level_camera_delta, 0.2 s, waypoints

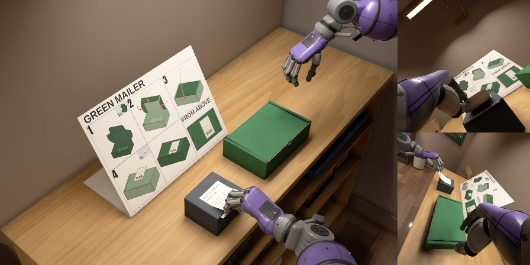R 303 848 1153, 0 100 0, -91 0 -41, 30, tips 15 25 125, 21 69 125, 4 70 125, -12 70 122. L 88 923 752, -60 64 48, 50 76 -40, 0, tips 15 -41 123, 21 -51 125, 5 -52 125, -12 -47 122. Base. Camera 1035, 0 68 74, 100 0 0

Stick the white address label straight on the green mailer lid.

R500500500500500500499i500500500m500500500r500500500 L498469503500500500500t501489495i499510496m500506497r500499500 B500500500
